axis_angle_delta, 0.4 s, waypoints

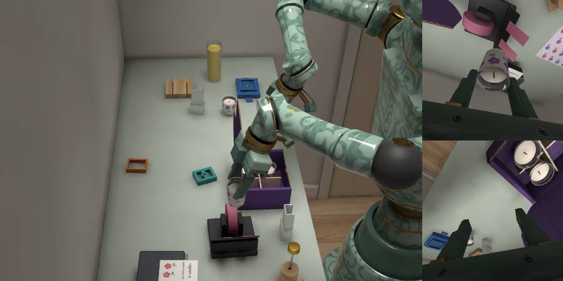R 436 -120 168, 27 -19 -94, 59 81 1, 70. L 569 216 242, 35 6 -93, -17 99 0, 47. Base. Camera 686 1130 1170, -5 -76 -65, -100 6 0

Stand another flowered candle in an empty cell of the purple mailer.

right position: 4.3 -13.5 -1.2; rotation: -0.66 -0.52 -0.54 0.7
left position: -11.5 -8.4 -3.5; rotation: 0.00 0.05 1.00 13.3; gripper: 4.2
base: 0.0 0.0 0.0
